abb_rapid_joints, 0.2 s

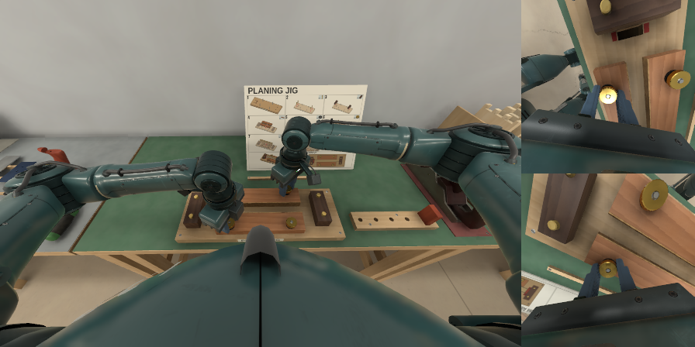R joints 79 29 -93 100 80 -84 -150, 433 -83 64, -1 0 -100, -68 74 1, 29. L joints 65 33 -82 125 69 -97 153, 319 85 66, 0 0 -100, 90 -43 0, 30. Torso joints 435. Base. Head 0 49. Camera 108 0 510, 66 0 -75, 0 -100 0
T_ROB_R: MoveAbsJ [79.3,28.9,-92.6,100.4,79.8,-84.3,-150.5], vmax, fine, tool0;
T_ROB_R: g_MoveTo 29.4;
T_ROB_L: MoveAbsJ [64.6,33.4,-82.2,125.1,68.9,-96.6,153.3], vmax, fine, tool0;
T_ROB_L: g_MoveTo 29.6;
Set_torso [435.1];
Set_base [0.0,0.0,0.0];
Set_head [0.0,48.7];

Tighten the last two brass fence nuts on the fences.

T_ROB_R: MoveAbsJ [78.7,29.1,-91.9,100.5,79.5,-84.6,-124.1], vmax, fine, tool0;
T_ROB_R: g_MoveTo 0.0;
T_ROB_L: MoveAbsJ [67.3,33.7,-84.8,125.2,70.1,-94.5,127.6], vmax, fine, tool0;
T_ROB_L: g_MoveTo 0.2;
Set_base [0.2,0.1,0.0];
